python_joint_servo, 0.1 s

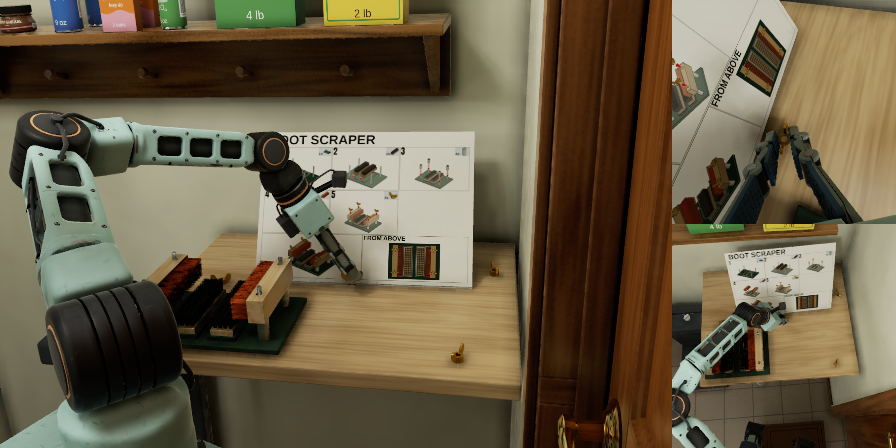R joints -65 69 -76 91 -122 -47 22, 650 120 875, 41 -30 -86, -60 -80 -1, 17. Torso joints 293. Base. Camera -364 -527 1414, 78 52 -35, 54 -84 -5
arm.servo_j([-1.135, 1.209, -1.321, 1.584, -2.129, -0.829, 0.383])
arm.gripper.move(0.017)
torso.move(0.293)
base.move(0.000, 0.000, 0.000)

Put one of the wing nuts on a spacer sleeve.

arm.servo_j([-1.252, 1.108, -1.367, 1.687, -2.167, -0.829, 0.290])
arm.gripper.move(0.008)
